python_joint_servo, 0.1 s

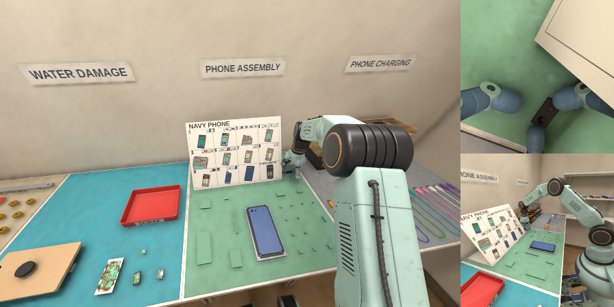R joints 19 35 75 4 59 -19, 541 -187 -1, 0 0 -100, 100 -3 0, 34, tips 0 -24 130, 23 11 131, -23 11 132. Torso joints 169. Base. Camera 64 196 576, 76 -12 -64, -16 -99 0
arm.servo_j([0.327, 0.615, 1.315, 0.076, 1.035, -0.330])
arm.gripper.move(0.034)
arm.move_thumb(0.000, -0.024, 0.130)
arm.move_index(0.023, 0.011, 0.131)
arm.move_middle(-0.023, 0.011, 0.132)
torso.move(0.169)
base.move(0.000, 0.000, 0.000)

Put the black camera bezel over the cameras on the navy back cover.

arm.servo_j([0.327, 0.616, 1.315, 0.076, 1.035, -0.330])
arm.gripper.move(0.019)
arm.move_thumb(0.000, -0.025, 0.131)
arm.move_index(0.019, 0.011, 0.130)
arm.move_middle(-0.019, 0.011, 0.131)
